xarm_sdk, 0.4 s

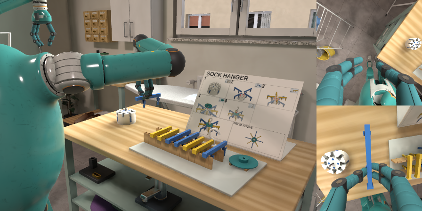R 440 -362 160, -4 -4 -100, -65 -76 6, 4, tips 0 -11 145, 12 10 146, -12 10 146. L 491 128 388, 0 0 -100, 0 -100 0, 30, tips 0 24 146, 12 -23 147, -12 -23 147. Base. Camera -675 -609 453, 95 15 -28, 16 -99 0
right.set_servo_cartesian([439.6, -362.4, 160.3, 176.7, 0.2, -40.4])
right.set_gripper_position(26)
right.move_thumb(0.0, -10.7, 144.6)
right.move_index(11.5, 10.3, 146.0)
right.move_middle(-11.5, 10.1, 146.1)
left.set_servo_cartesian([490.5, 127.7, 387.8, -179.9, -0.3, 0.1])
left.set_gripper_position(201)
left.move_thumb(0.0, 24.1, 145.6)
left.move_index(11.5, -22.9, 146.8)
left.move_middle(-11.5, -22.9, 146.8)
base.move(0.0, 0.0, 0.0)

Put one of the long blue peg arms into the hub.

right.set_servo_cartesian([548.0, -313.0, 154.3, 176.9, -0.2, -45.2])
right.set_gripper_position(0)
right.move_thumb(0.0, 12.5, 132.2)
right.move_index(11.5, -8.7, 137.1)
right.move_middle(-11.5, -7.9, 137.3)
left.set_servo_cartesian([490.7, 127.9, 386.5, -179.9, -0.2, 0.1])
left.set_gripper_position(198)
left.move_thumb(0.0, 23.7, 146.0)
left.move_index(11.5, -22.7, 146.8)
left.move_middle(-11.5, -22.8, 146.8)
